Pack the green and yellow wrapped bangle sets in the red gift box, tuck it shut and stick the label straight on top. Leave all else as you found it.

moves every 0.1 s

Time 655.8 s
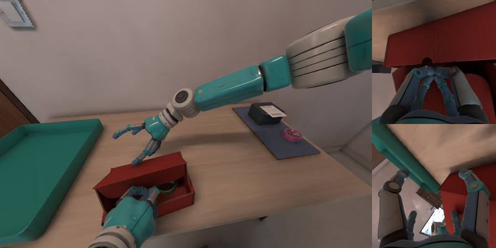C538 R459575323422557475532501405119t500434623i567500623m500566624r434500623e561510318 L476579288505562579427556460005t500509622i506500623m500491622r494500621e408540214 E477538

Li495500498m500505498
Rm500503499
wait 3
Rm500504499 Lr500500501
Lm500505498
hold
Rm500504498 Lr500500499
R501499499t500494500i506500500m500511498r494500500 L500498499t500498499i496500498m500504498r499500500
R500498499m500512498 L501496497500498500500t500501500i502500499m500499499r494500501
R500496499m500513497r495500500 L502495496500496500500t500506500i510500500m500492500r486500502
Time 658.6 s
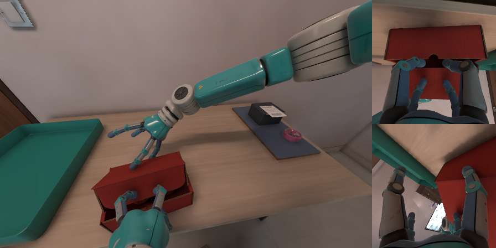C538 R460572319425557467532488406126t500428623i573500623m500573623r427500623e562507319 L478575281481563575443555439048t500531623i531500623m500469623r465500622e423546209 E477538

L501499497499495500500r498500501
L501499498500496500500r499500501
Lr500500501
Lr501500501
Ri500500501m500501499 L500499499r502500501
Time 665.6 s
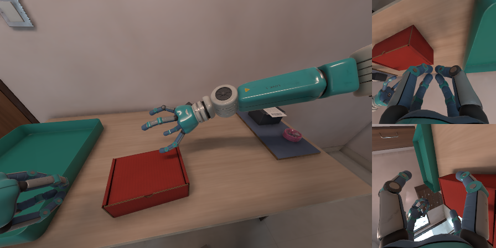C538 R481562328409541495529554421105t500440624i559500624m500559623r442500624e593513310 L433564284511579561421544457012t500512623i512500623m500487623r487500623e369501213 E477538

R550494520502516509500t500508500i489500500m500489500r511500500
R550494519502516508500t500507500i489500500m500488500r511500500
R550494518502516507500t500506500i488500500m500488500r512500500
R550495518503517506500t500506500i488500500m500488500r511500500
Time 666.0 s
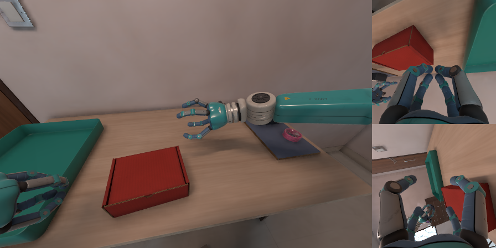C538 R503560337406530519503559419083t500449623i547500623m500546623r454500623e611520292 L433564284511579561421544457012t500512623i512500623m500487623r487500623e369501213 E477538

R550496518503517505500t500507500i488500500m500488500r512500500
R550496516503517505500t500508500i488500500m500488500r512500500
R550497515503517503500t500508500i488500500m500488500r512500500
R551497515502517502500t500512500i488500500m500489500r512500500
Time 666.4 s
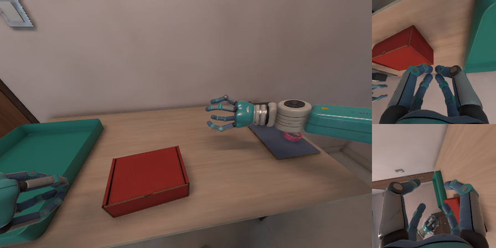C538 R525559345413523543479562424060t500458623i533500623m500532623r467500624e620524273 L433564284511579561421544457012t500512623i512500623m500487623r487500623e369501213 E477538

R551497515502517501500t500512500i488500500m500489500r512500500
R551498514501517499500t500512500i494500500m500495500r506500500
R551498513501517498500t500513500i494500500m500495500r506500500
R551499512500517498500t500505498i492500497m500492497r508500497
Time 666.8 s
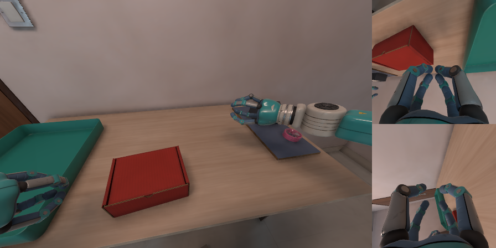C538 R548558352427523564461564433037t500473623i523500624m500523623r477500624e626523261 L433564284511579561421544457012t500512623i512500623m500487623r487500623e369501213 E477538

R551500511499517497500t500510495i482500492m500481492r519500492
R551499511498516496500t500502499i498500499m500498499r502500499
R551500510497516496500t500508498i492500497m500493497r508500497
R551501510496517496500t500513495i486500492m500488493r513500492
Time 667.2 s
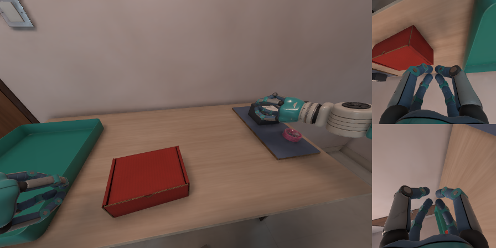C538 R571558357446528579449564442020t500480621i514500620m500514620r487500620e632518255 L433564284511579561421544457012t500512623i512500623m500487623r487500623e369501213 E477538

R551501509495517496500t500498502i506500503m500506503r494500503
R551501509494517495500t500495504i512500505m500511505r488500505
R551502509493516495500
R551502508492516496500
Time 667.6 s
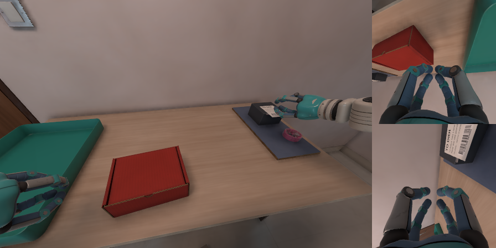C538 R594559361469538587440564451025t500480623i518500622m500518622r482500622e639506257 L433564284511579561421544457012t500512623i512500623m500487623r487500623e369501213 E477538

R547502507493515496500t500499500
R536501505495512497500
R524500504497508498500
hold
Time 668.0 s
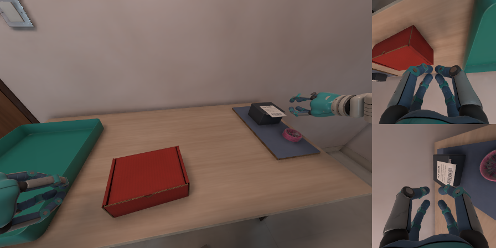C538 R611560364487546588435563457028t500479623i521500623m500521623r479500623e642497261 L433564284511579561421544457012t500512623i512500623m500487623r487500623e369501213 E477538

R502499500
hold
hold
hold
R500506501501500500500
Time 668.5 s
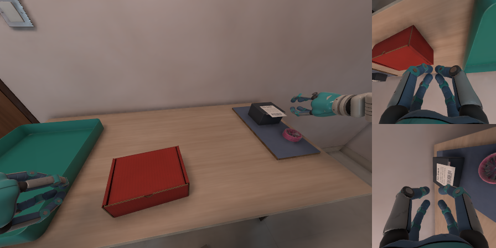C538 R612560364488546588435563458028t500479623i521500623m500521623r479500623e642496261 L433564284511579561421544457012t500512623i512500623m500487623r487500623e369501213 E477538

R501514502502500501500
R502523503504500501500
R503530504506500501500
R503533504507500501500
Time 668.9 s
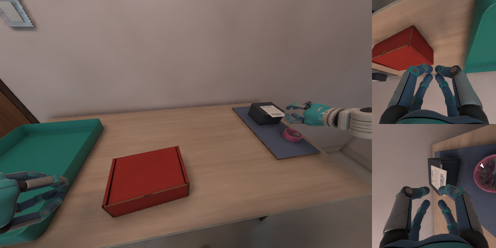C538 R612572366487540591434564462028t500479623i521500623m500521623r479500623e635513256 L433564284511579561421544457012t500512623i512500623m500487623r487500623e369501213 E477538

R504532504507501500500
R502524508505501500500
R499515512
R498506515
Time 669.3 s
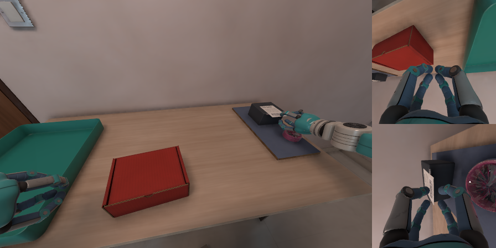C538 R613581370487535593434566466028t500479623i521500623m500521623r479500623e618532253 L433564284511579561421544457012t500512623i512500623m500487623r487500623e369501213 E477538

R498502515
R498500516
R498499515
R499499509
